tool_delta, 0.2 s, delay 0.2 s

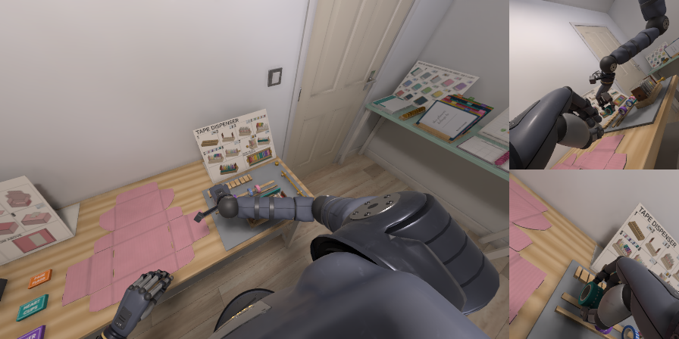R -165 666 401, -10 97 22, -46 -24 85, 24, tips 15 19 124, 15 72 125, 6 44 67, -10 40 60, -21 40 54. L -271 627 87, 35 62 70, -28 79 -55, 5, tips 15 -37 125, 21 -57 125, 4 -57 126, -13 -58 122, -28 -59 109. Base. Head -34 49. Camera 759, 0 75 66, 100 0 0

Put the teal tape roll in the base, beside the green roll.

R423476463500490498485t501511498i501489498m500500497r500501497l500501498 L500500500500500500499t500500500i500500500m500501499r500499500l500500500 B500500500 E500500
